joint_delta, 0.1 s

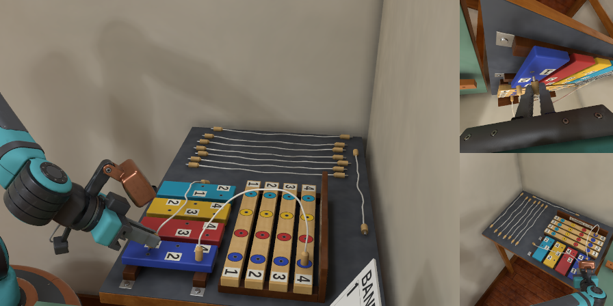R joints 77 -7 124 59 61 -102, 343 -485 72, 78 -6 -62, 8 100 0, 13. Base. Camera 45 -1278 642, 46 78 -43, 86 -51 0

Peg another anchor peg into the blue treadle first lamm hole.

R500503507505495490487 B500500500
